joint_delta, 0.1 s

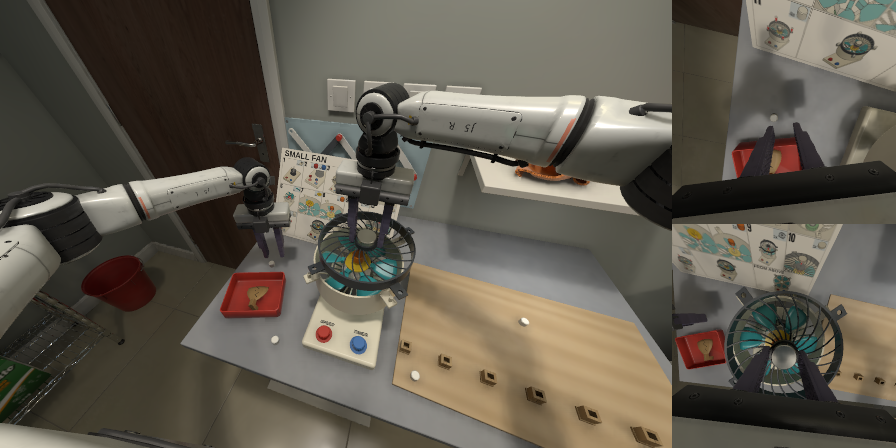R joints 103 5 -100 71 -75 87 -109, 502 11 231, 0 0 -100, -11 -99 0, 51. L joints 77 41 -88 75 -97 82 -130, 545 273 76, 0 0 -100, 25 -97 0, 34. Torso joints 390. Base. Head 10 42. Camera 152 15 585, 73 13 -67, 18 -98 0

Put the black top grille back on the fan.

R500501500501500501500490 L480506496475491475510500 B500500500 E501500
